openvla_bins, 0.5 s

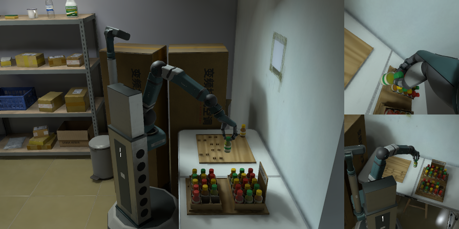R 320 132 1729, -3 97 26, 96 10 -26, 19, tips 15 29 124, 21 62 126, 4 63 125. Base. Camera 1063, -2 -91 -41

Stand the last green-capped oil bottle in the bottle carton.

85 165 49 129 170 147 11 128 128 128 128 128 128 128 128 128 128 128 128
